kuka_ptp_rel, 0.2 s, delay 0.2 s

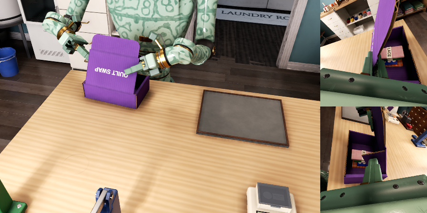R joints 1 28 0 126 100 -82 -55, 402 -154 1016, 40 81 -43, 84 -13 53, 0. L joints 23 5 -12 103 99 -104 -56, 455 12 1012, 11 -89 -44, -84 15 -52, 7. Torso joints 388. Base. Camera 1326 295 1588, -76 -15 -63, -20 98 1

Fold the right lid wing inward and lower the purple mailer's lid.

R: PTP_REL {A1 -4.07, A2 -4.64, A3 2.00, A4 -0.08, A5 -1.36, A6 2.44, A7 -12.86}
L: PTP_REL {A1 -4.19, A2 -2.03, A3 2.04, A4 1.56, A5 -1.79, A6 2.81, A7 -11.05}
L: GRIP(0.0)
